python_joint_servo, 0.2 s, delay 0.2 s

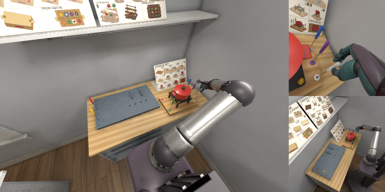R joints 82 54 24 72 4 16 -31, 381 -611 191, 10 -7 -99, 69 -72 12, 19, tips 15 35 124, 22 67 126, 5 72 125, -10 38 59, -21 39 54. Torso joints 809. Base. Camera 13 120 832, 60 -26 -76, -39 -92 0
arm.servo_j([1.431, 0.945, 0.417, 1.263, 0.065, 0.284, -0.539])
arm.gripper.move(0.019)
arm.move_thumb(0.015, 0.035, 0.124)
arm.move_index(0.022, 0.067, 0.126)
arm.move_middle(0.005, 0.072, 0.125)
arm.move_ring(-0.010, 0.038, 0.059)
arm.move_little(-0.021, 0.039, 0.054)
torso.move(0.809)
base.move(0.000, 0.000, 0.000)

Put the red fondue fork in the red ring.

arm.gripper.move(0.032)
arm.move_thumb(0.014, 0.025, 0.124)
arm.move_index(0.021, 0.072, 0.125)
arm.move_middle(0.004, 0.075, 0.125)
arm.move_little(-0.020, 0.039, 0.055)
